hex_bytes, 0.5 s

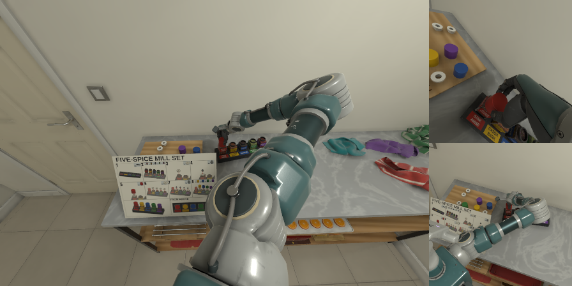R 46 575 597, -1 100 -2, -40 1 92, 36, tips 16 20 124, 24 71 125, 5 70 125, -10 43 56, -22 42 51. Base. Head -70 45. Camera 709, 0 71 71, 100 0 0

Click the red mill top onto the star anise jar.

7F68098CD800800800CA68008008008008008008008008008008008008008008007FF8007FE800800
